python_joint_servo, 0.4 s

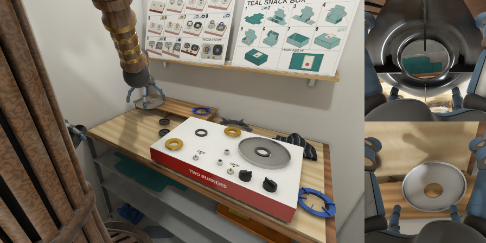R joints -7 30 -9 68 5 -98 2, 736 -92 917, -1 0 -100, 97 23 -1, 195, tips 0 -120 173, 119 0 173, 0 119 173, -119 0 173. L joints -5 -49 -6 138 0 -80 -71, 220 166 906, 14 -10 -98, -17 98 -12, 195, tips 0 126 167, 127 0 167, 0 -127 167, -127 0 167. Torso joints 576. Base. Camera -374 -473 1362, 88 11 -47, 12 -99 -1
right.servo_j([-0.130, 0.522, -0.150, 1.188, 0.082, -1.709, 0.038])
right.gripper.move(0.195)
right.move_thumb(0.000, -0.120, 0.173)
right.move_index(0.119, 0.000, 0.173)
right.move_middle(0.000, 0.119, 0.173)
right.move_ring(-0.119, 0.000, 0.173)
left.servo_j([-0.086, -0.854, -0.111, 2.414, -0.006, -1.405, -1.239])
left.gripper.move(0.195)
left.move_thumb(0.000, 0.126, 0.167)
left.move_index(0.127, 0.000, 0.167)
left.move_middle(0.000, -0.127, 0.167)
left.move_ring(-0.127, 0.000, 0.167)
torso.move(0.576)
base.move(0.000, 0.000, 0.000)

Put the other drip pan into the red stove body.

right.servo_j([-0.122, 0.645, -0.159, 0.990, 0.097, -1.625, -0.057])
right.move_index(0.120, 0.000, 0.173)
left.servo_j([-0.086, -0.856, -0.111, 2.417, -0.005, -1.405, -1.239])
left.move_thumb(-0.006, 0.084, 0.178)
left.move_index(0.060, -0.001, 0.180)
left.move_middle(0.001, -0.061, 0.179)
left.move_ring(-0.065, -0.001, 0.179)
